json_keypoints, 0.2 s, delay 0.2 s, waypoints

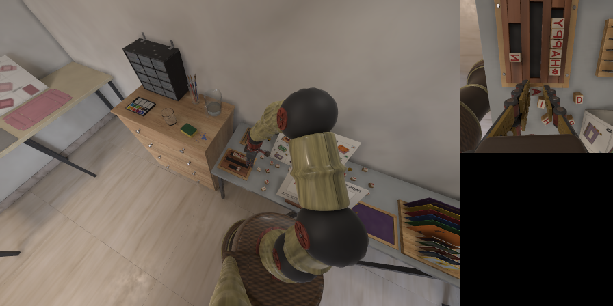R 494 121 92, 0 -2 -100, 96 -27 1, 25. Base. Camera 44 201 960, 50 6 -86, 12 -99 0
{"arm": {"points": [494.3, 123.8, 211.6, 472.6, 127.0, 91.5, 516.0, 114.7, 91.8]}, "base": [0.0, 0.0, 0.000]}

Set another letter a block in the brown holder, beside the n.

{"arm": {"points": [479.6, 210.1, 200.0, 459.9, 216.3, 80.1, 497.9, 202.9, 80.0]}, "base": [0.2, -0.3, 0.001]}
